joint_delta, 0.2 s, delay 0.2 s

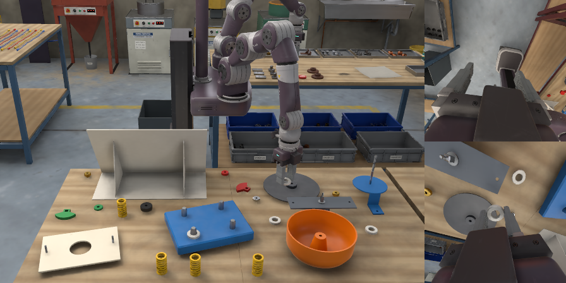R joints 64 42 10 111 2 16 -9, 220 -514 122, 1 1 -100, -84 -54 -1, 39. L joints 18 20 -5 115 0 50 -18, 400 301 333, 0 0 -100, 0 -100 0, 94. Torso joints 839. Base. Camera -109 -1802 914, 5 89 -45, 100 -5 2

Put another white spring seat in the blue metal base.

R637530477430485561387490 L500500500500499500501500 B500500500
